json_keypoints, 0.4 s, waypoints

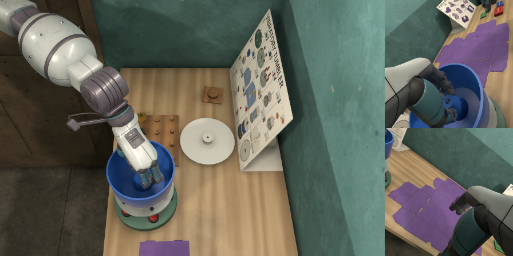R 563 -149 206, 0 -1 -100, 100 0 0, 119, tips 21 -14 152, 30 130 154, 6 130 154. L 696 214 182, 4 1 -100, -63 77 -2, 26, tips 21 -34 153, 34 -82 155, 8 -80 154. Base. Camera 756 -258 1098, 7 55 -83, 100 -8 3
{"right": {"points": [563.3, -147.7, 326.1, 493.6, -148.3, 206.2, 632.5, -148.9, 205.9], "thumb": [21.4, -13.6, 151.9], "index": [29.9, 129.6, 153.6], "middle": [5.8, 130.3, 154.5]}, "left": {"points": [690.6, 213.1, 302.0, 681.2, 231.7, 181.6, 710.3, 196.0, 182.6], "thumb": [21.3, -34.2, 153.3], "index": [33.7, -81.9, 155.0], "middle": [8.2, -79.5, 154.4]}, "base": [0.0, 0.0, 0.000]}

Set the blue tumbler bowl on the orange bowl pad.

{"right": {"points": [563.3, -148.5, 327.1, 493.6, -148.5, 207.2, 632.6, -148.7, 207.0], "thumb": [21.2, -13.5, 151.9], "index": [30.0, 129.5, 153.6], "middle": [5.7, 130.2, 154.5]}, "left": {"points": [690.1, 212.6, 275.3, 685.5, 225.6, 155.0, 705.9, 200.6, 155.9], "thumb": [24.0, -57.6, 146.6], "index": [31.7, -68.5, 151.2], "middle": [7.9, -70.0, 150.7]}, "base": [0.3, -0.3, 0.000]}
